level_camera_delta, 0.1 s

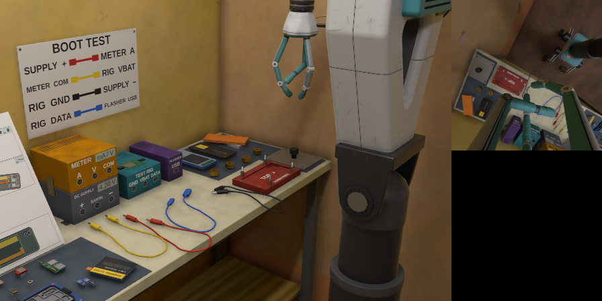R 183 356 1350, 0 100 0, -62 0 -79, 46, tips 0 53 154, 15 8 199, -15 8 199. Base. Camera 646, 0 36 93, 100 -1 0

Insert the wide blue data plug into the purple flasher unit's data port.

R500500500500501501501t500499499i501501500m499500500 B500500500
